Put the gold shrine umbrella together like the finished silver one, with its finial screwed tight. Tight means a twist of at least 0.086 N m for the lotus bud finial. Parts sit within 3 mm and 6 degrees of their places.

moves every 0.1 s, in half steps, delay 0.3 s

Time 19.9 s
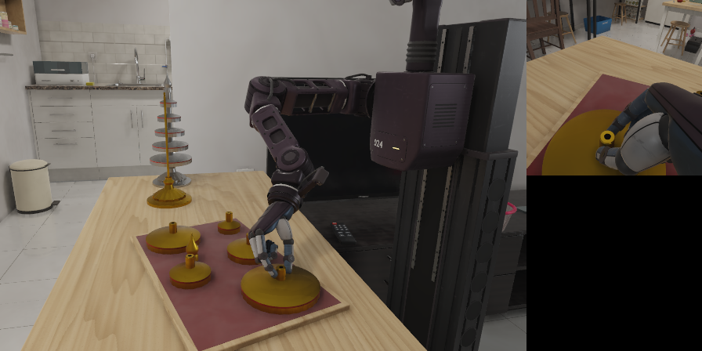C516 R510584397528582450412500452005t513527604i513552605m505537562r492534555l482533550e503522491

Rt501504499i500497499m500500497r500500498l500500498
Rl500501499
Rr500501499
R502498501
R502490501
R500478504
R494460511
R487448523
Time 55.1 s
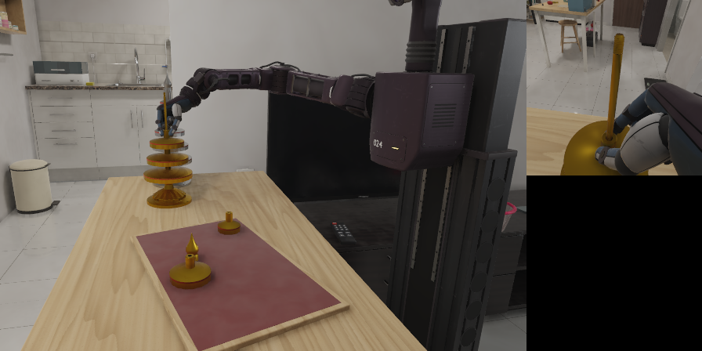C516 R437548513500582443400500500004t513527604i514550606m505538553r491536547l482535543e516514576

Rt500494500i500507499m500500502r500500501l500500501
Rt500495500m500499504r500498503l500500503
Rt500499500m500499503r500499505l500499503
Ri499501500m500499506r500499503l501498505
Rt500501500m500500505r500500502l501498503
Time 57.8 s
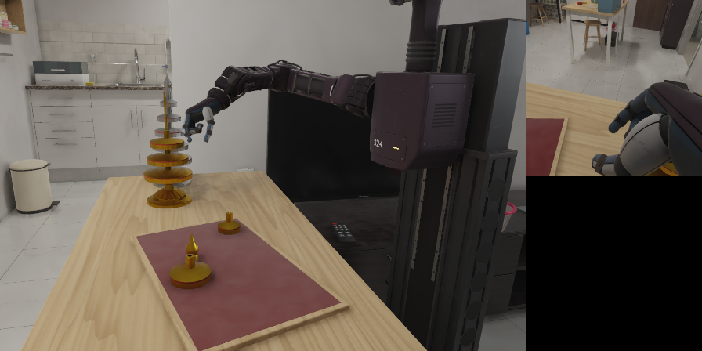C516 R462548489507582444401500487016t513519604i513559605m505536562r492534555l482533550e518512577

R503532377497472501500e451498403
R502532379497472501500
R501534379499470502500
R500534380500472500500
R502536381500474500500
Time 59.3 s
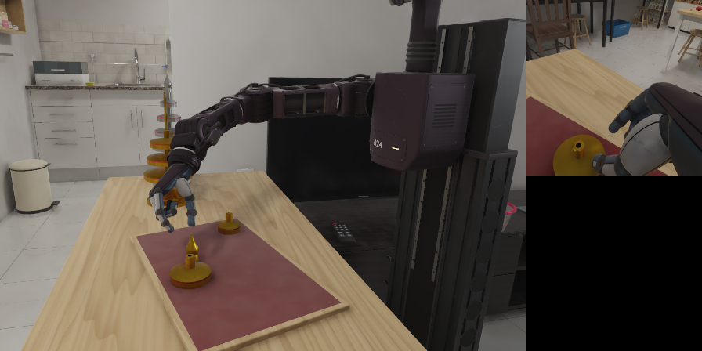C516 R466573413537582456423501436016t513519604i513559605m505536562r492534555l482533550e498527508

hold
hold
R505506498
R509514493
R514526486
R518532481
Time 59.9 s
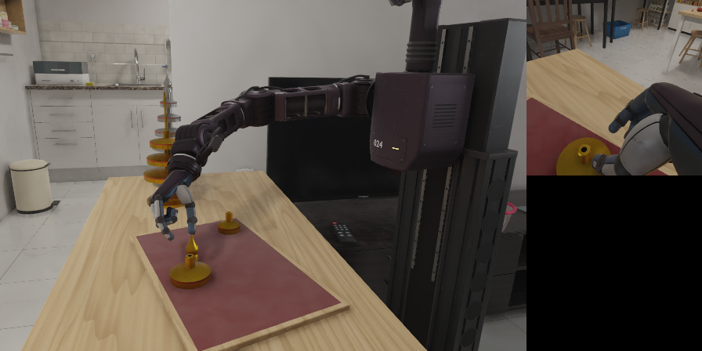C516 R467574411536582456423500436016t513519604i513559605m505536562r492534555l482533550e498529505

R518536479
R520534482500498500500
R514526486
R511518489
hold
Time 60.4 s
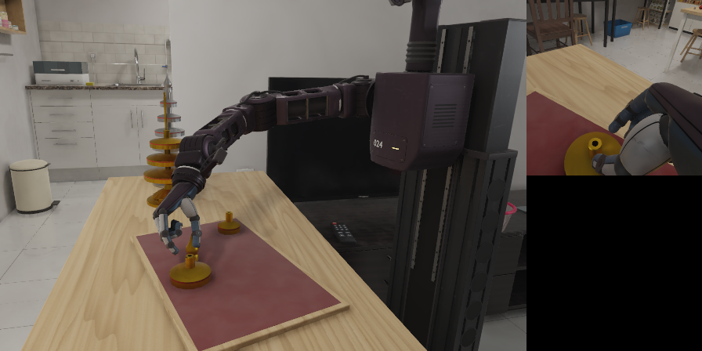C516 R469580408536582456423500436016t513519604i513559605m505536562r492534555l482533550e500532502

hold
hold
hold
hold
Rt500505500i500495500
hold
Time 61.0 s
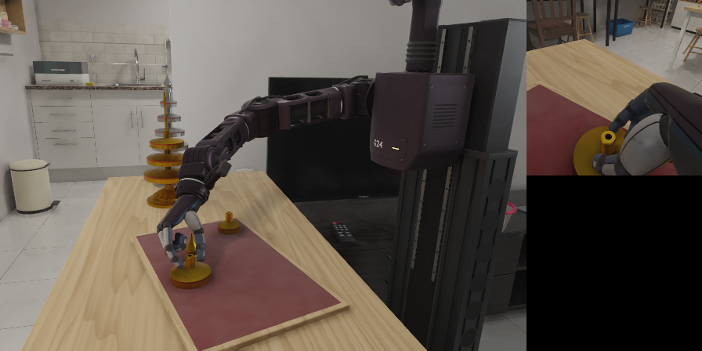C516 R471585405537582456423500436016t513519604i513559605m505536562r492534555l482533550e501535499

Ri500495500
Rt500504500i501495500
Ri501495500
Rt500503500i501495500
Rt500504500i500496500
Rt500502500i500496499
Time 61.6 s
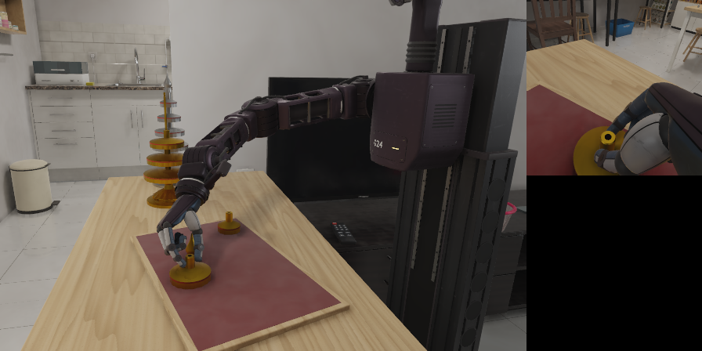C516 R471585405537582456423500436007t513525604i513553606m505536562r492534555l482533550e501535499

Rt500507498i501492497m500500498r500500498l500500498
Rt500508497i501491496m500500497l501500498
Rt500511497i501490497r500500497
Rt501511497m500500497l501500498
Rt501510497r500500498
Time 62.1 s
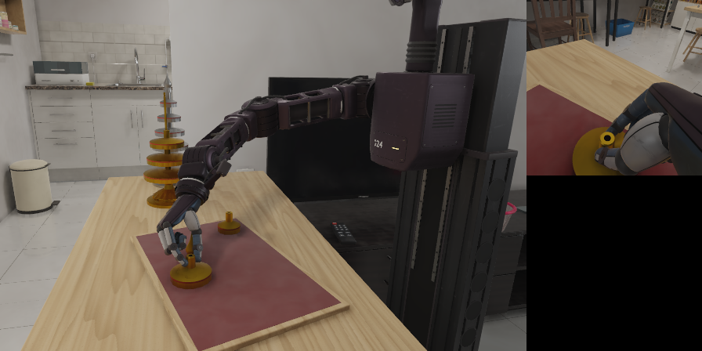C516 R471585405537582456423500436005t513526605i513550605m505536561r492534555l482533549e501535499

Rm500500497r500500498l500500498
hold
R503498499m500500497r500500498l500500498
R503490499
R502478501m500500498r500500498l500501498
R501460503
R500444506m500501498r500501498e493458514
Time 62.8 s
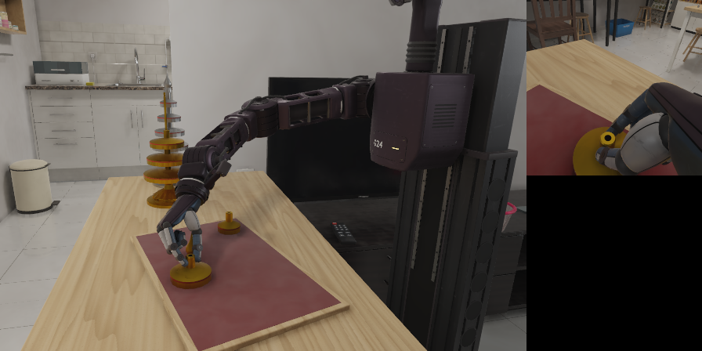C516 R471584405537582456423500436004t513527604i513550606m506537556r492534550l482533546e501535499

R496424516
R494412528
R487404546500506500500r500501499l500501499
R482400559501510498500
R479404569501514498500
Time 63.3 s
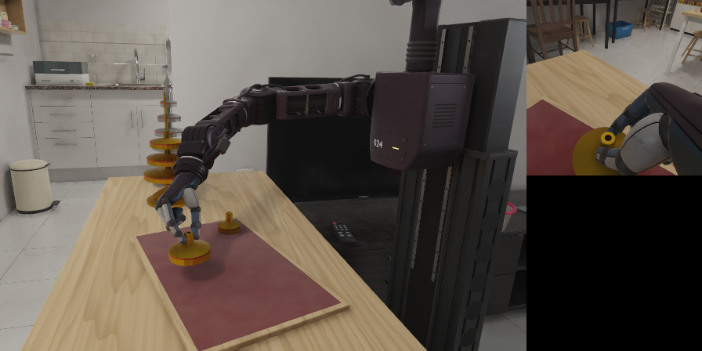C516 R470572407536582456423500436004t513527604i513550606m506538553r492534548l482534544e499527502

R478406575500516500500
R476410581500520500500
R477416585500522500500e509440578
R476420587502522501500e513446573
R475422589502524501500e518450573
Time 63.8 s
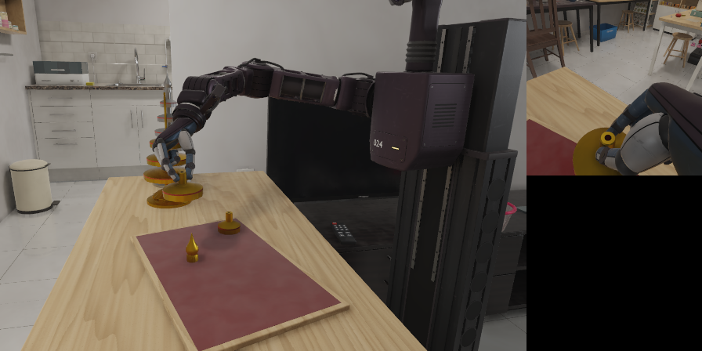C516 R465549423532582452417500445004t513527604i513550606m506538553r492535547l482535543e497512518

R475424591501524498500e520460572
R474426593501526498500e523464569
R473432595500526500500e526470567
R472434596502526501500
R471436600502524501500
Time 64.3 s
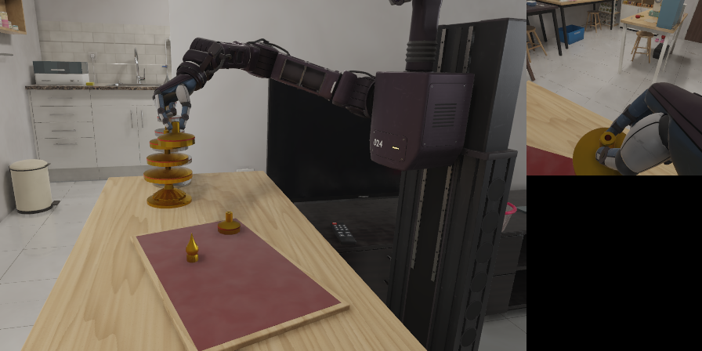C516 R458530445522582446407500462004t513527604i513550606m506538553r492535547l482535543e500499536

R473442601500524500500
R472446605500524500500
R471452607500522500500
R470456608502520501500
R470464608502518501500e524500545
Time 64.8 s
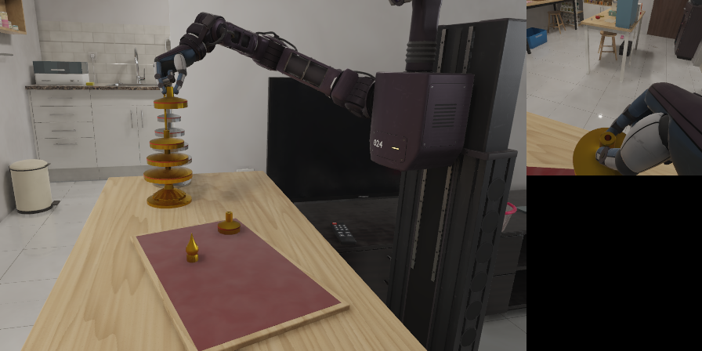C516 R451515469510582443401500483004t513527604i513550606m506538553r492535547l482535543e507494552

R471472607502514501500e523502541
R471482600500512500500
R475494589
R478500577
R484510560
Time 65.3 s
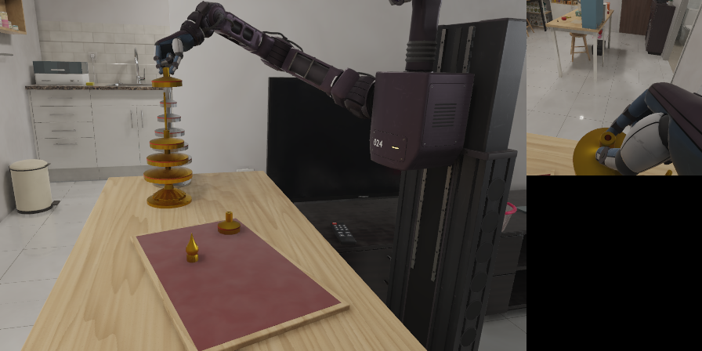C516 R443506496501582442400500498004t513527604i513550606m506538553r492535547l482535543e513494564

R488514544
R495518526
R498516512
R501510503
R503504499
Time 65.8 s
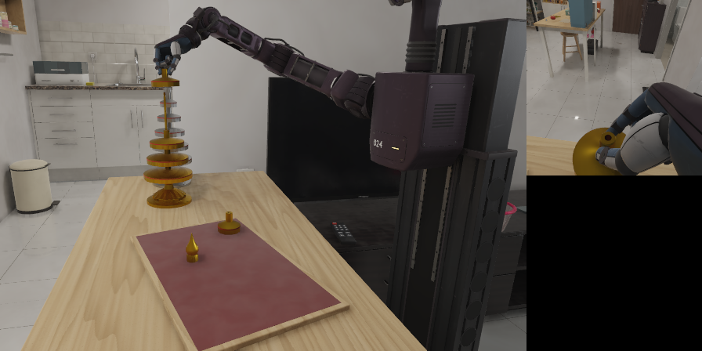C516 R438508512500582442400500500004t513527604i513550606m506538553r492535547l482535543e515498570

hold
hold
hold
R499498497
R496500499
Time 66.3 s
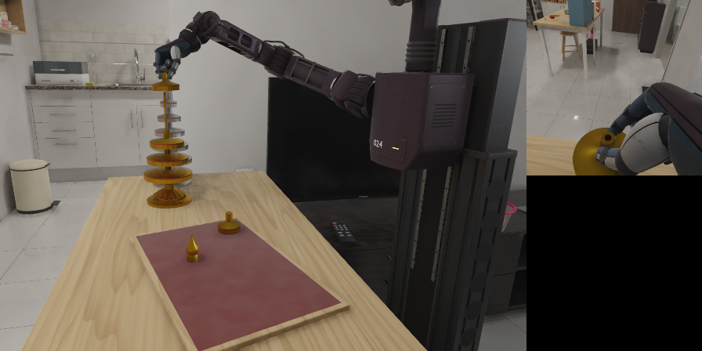C516 R438510513500582442400500500004t513527604i513550606m506538553r492535547l482535543e516500571

R496504499
R500510500
R503512499
R503512499
hold
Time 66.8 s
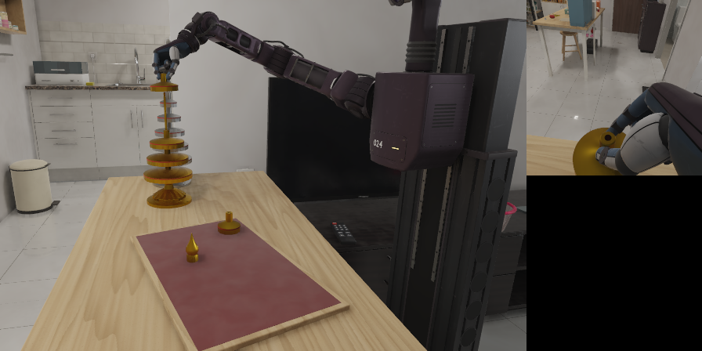C516 R437511513500582442400500500004t513527604i513550606m506538553r492535547l482535543e515500570

hold
hold
R503508499
R503522499
R503542499
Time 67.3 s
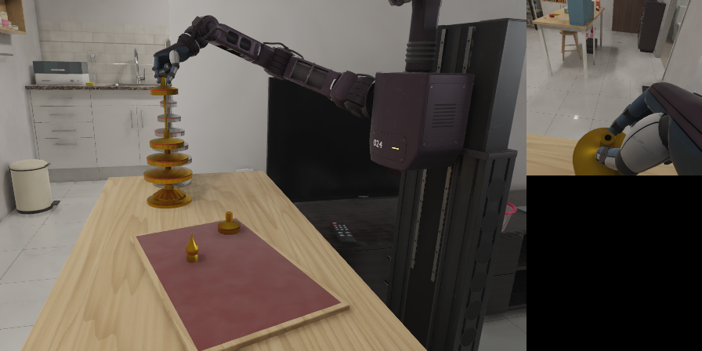C516 R437513513500582442400500500004t513527604i513550606m506538553r492535547l482535543e515501571

R504556500
R504568500
R503570497e505522515
R503566499
R503554499
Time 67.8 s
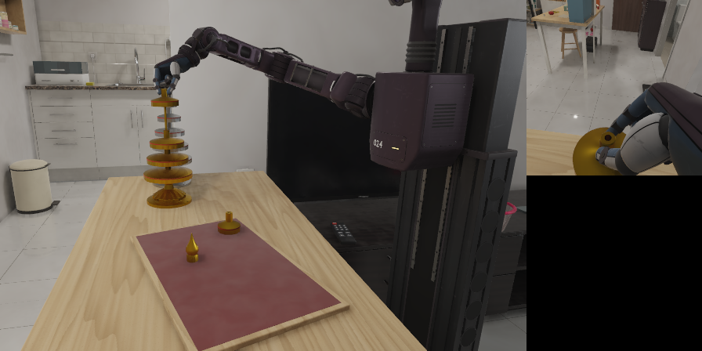C516 R437522513500582442400500500004t513527604i513550606m506538553r492535547l482535543e516504573

R503540499
R503524499
R503510499
R503502499
hold
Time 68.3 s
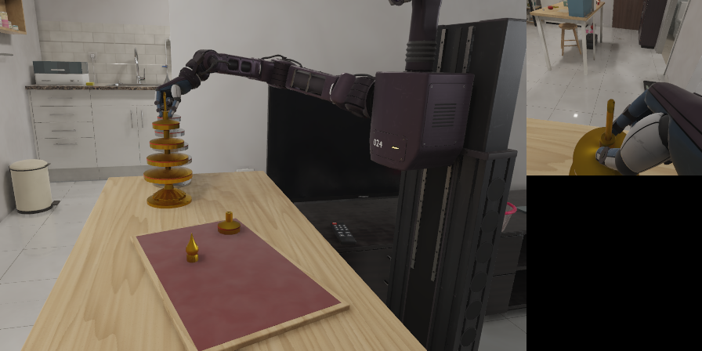C516 R437536513500582442400500500004t513527604i513550606m506538553r492535547l482535543e517509575

hold
Rt501505499i501495498
Rt500501500i500499500
Rt500498500i500502500
Rt500496500i499504500
Rt500494500i499508500m500500502r500500501l500500501
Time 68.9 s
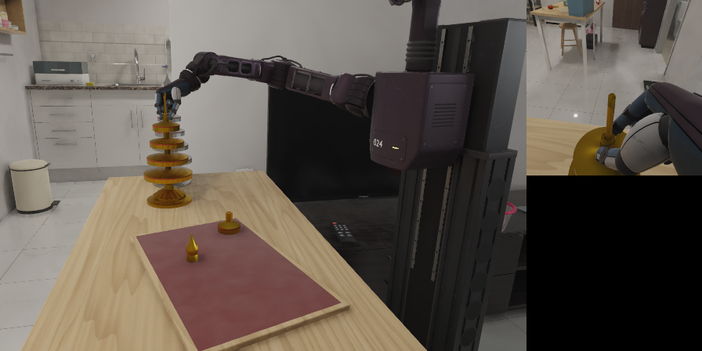C516 R437537513500582442400500500005t513527604i513550606m506538553r492535547l482535543e517510576

Rm500500503l500499503
Rt500498500i500503500m500499503r500499505
Rm500499506r500499504l500498504
Rm500500504l500500503
Rm500500503r500500502
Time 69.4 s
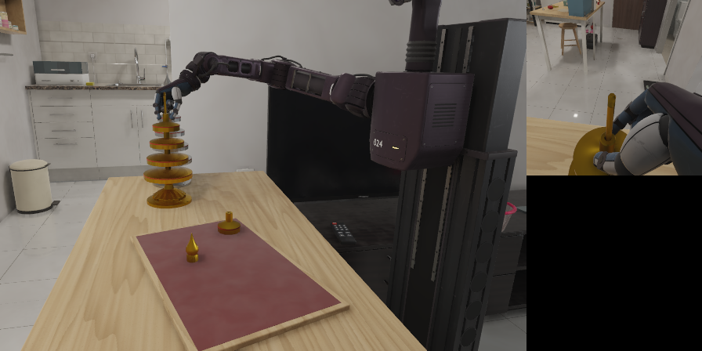C516 R437536513500582442400500500014t512521605i512558606m506538554r492535548l482535544e517510576

Rm500500502l501500501
Rr500500502l500500501
Rm500500502l500500501
Rr500500502l500500501
Rm499500502l501499501
R502498501t500498500i500502499
R504496508m500500501
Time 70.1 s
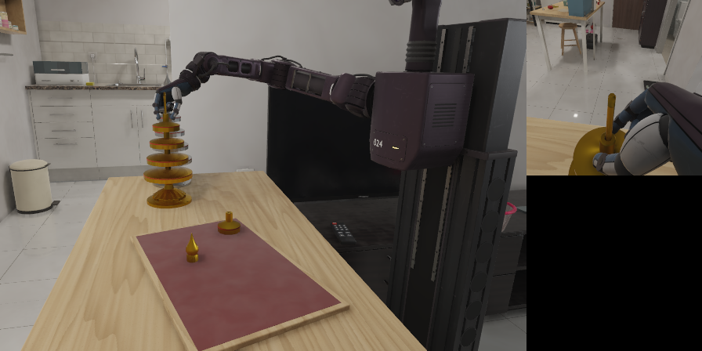C516 R437536513500582442400500500014t512521604i513558606m506537561r492534555l482534549e517510576

R506490517
R515482527i500501500
R528476534
R545478528
R558484515
R564496494
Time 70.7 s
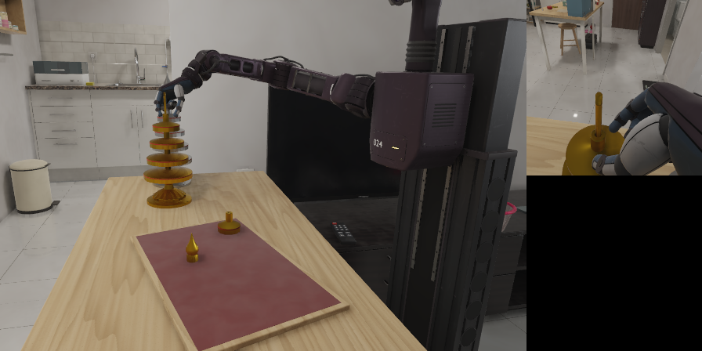C516 R439534517500582442400500500017t512519604i513560605m506536563r492534555l482533550e518510577

R567506476501498498500
R564522449501494498500
R561536429501490498500
R554550411500486500500
R547554404500484500500e476490478
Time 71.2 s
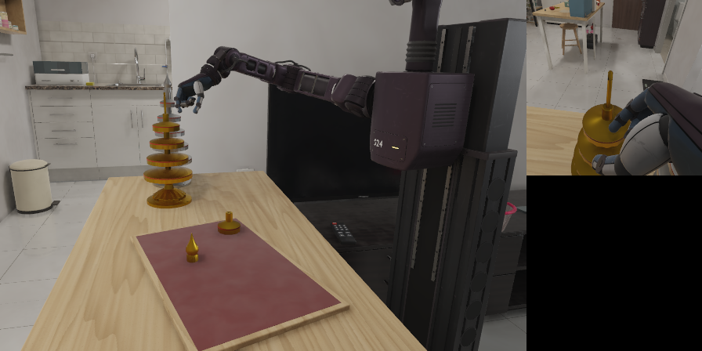C516 R453533517500582442400500500017t512519604i513560605m506536563r492534555l482533550e526513585

R543560401500484500500e467486468
R540562404500484500500e461490462
R546568406500482500500e459494457
R547568409500482500500e457500454
R550568416500484500500
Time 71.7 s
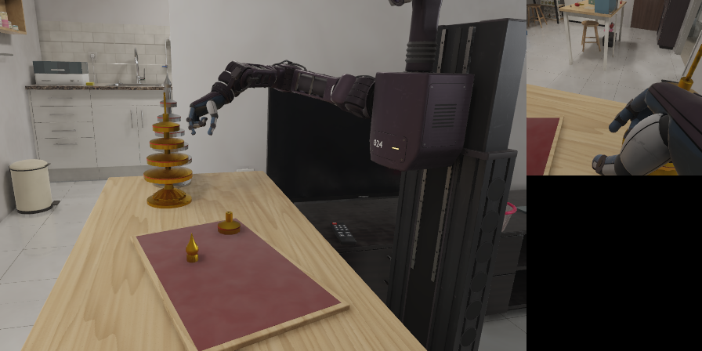C516 R464546496506582443401500489017t512519604i513560605m506536563r492534555l482533550e522512582

R550568423500486500500
R546566434500488500500
R539560442500490500500
R530552454500492500500
R524542464
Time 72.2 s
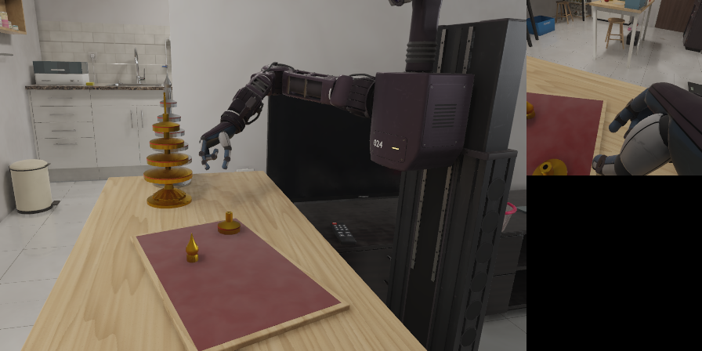C516 R476562475514582445403500475017t512519604i513560605m506536563r492534555l482533550e511513570

R516530474
R511520481
R506510489
hold
R503500499
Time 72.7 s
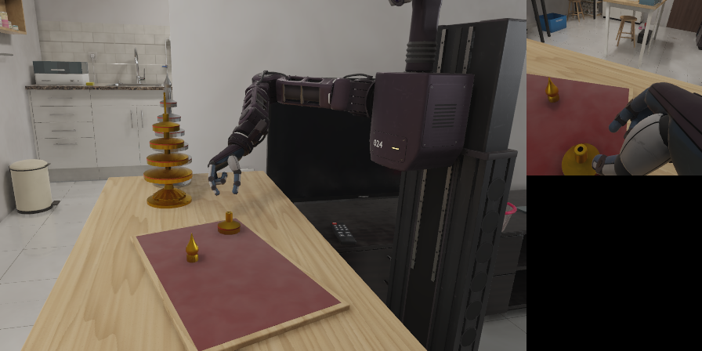C516 R482573466517582446404500471017t512519604i513560605m506536563r492534555l482533550e505520562

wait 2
R502506494
R504514489
R507526481498498499500
R509534476
R509536476
